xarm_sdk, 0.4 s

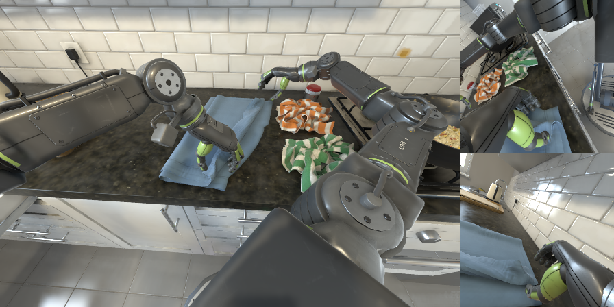R 429 -621 970, 41 27 -87, 89 7 45, 51, tips 15 14 125, 21 80 125, 4 79 125, -13 80 122, -28 82 109. L 284 -223 960, 7 9 -99, 63 77 12, 50, tips 15 -14 124, 21 -79 125, 4 -79 125, -12 -80 122, -28 -82 109. Base. Head -45 46. Camera 78 -61 1278, 49 -49 -72, -71 -71 0
right.set_servo_cartesian([428.8, -621.4, 970.4, 152.9, -12.3, 100.7])
right.set_gripper_position(447)
right.move_thumb(14.7, 13.9, 124.6)
right.move_index(21.3, 79.8, 125.0)
right.move_middle(4.0, 79.2, 125.2)
right.move_ring(-12.6, 79.9, 121.6)
right.move_little(-28.1, 81.9, 108.7)
left.set_servo_cartesian([284.1, -223.1, 960.2, 173.4, 0.0, 140.6])
left.set_gripper_position(445)
left.move_thumb(14.8, -14.0, 124.2)
left.move_index(21.0, -79.3, 125.2)
left.move_middle(4.2, -79.2, 125.1)
left.move_ring(-12.3, -79.8, 121.7)
left.move_little(-27.5, -81.9, 109.5)
base.move(0.0, 0.0, 0.0)
head.move(-45.0, 45.9)

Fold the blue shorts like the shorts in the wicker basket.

right.set_servo_cartesian([422.2, -623.2, 998.8, 159.5, -11.6, 94.6])
right.move_thumb(14.8, 13.4, 124.4)
right.move_index(21.3, 79.6, 125.0)
right.move_middle(3.9, 79.0, 125.1)
right.move_ring(-12.7, 80.3, 121.4)
right.move_little(-28.0, 81.2, 109.5)
left.set_servo_cartesian([279.4, -225.9, 982.8, 176.2, 0.1, 142.5])
left.set_gripper_position(448)
left.move_thumb(15.2, -13.4, 123.7)
left.move_index(21.0, -79.2, 125.2)
left.move_middle(4.2, -79.0, 124.8)
left.move_ring(-12.1, -80.0, 121.4)
left.move_little(-28.0, -81.6, 109.2)
base.move(0.0, 0.1, 0.0)
